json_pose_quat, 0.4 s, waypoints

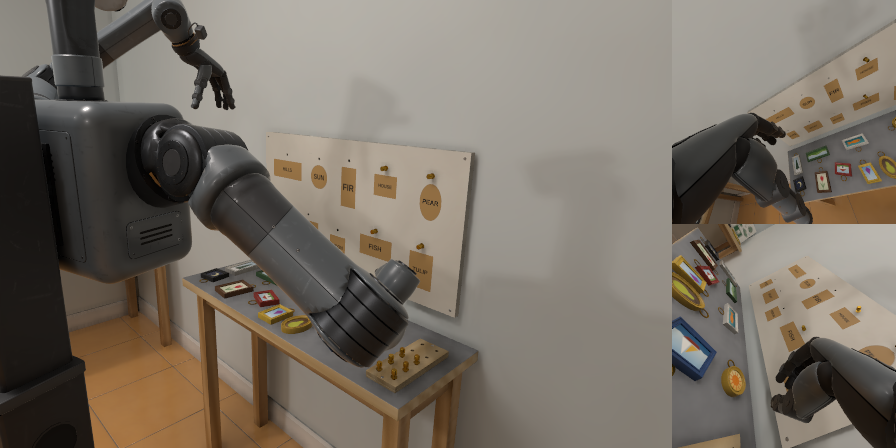R 563 -329 150, 61 -8 -79, 65 63 43, 17, tips 17 30 124, 25 63 124, 6 64 125, -13 40 66. L 503 168 585, 0 0 -100, -100 0 0, 96, tips 17 13 122, 29 -106 123, 6 -107 125, -18 -107 121. Base. Camera -380 -667 596, 85 46 -26, 48 -88 2
{"right": {"position": [0.563, -0.329, 0.150], "rotation": [0.306, 0.417, 0.850, 0.103], "gripper": 0.017, "thumb": [0.017, 0.030, 0.124], "index": [0.025, 0.063, 0.124], "middle": [0.006, 0.064, 0.125], "ring": [-0.013, 0.040, 0.066]}, "left": {"position": [0.503, 0.168, 0.585], "rotation": [0.000, 0.707, -0.707, 0.000], "gripper": 0.096, "thumb": [0.017, 0.013, 0.122], "index": [0.029, -0.106, 0.123], "middle": [0.006, -0.107, 0.125], "ring": [-0.018, -0.107, 0.121]}, "base": [0.000, 0.000, 0.000]}

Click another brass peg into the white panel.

{"right": {"position": [0.527, -0.394, 0.095], "rotation": [0.104, 0.495, 0.860, 0.066], "thumb": [0.017, 0.030, 0.123], "index": [0.025, 0.062, 0.125], "middle": [0.006, 0.063, 0.124], "ring": [-0.013, 0.040, 0.067]}, "left": {"position": [0.503, 0.169, 0.585]}}
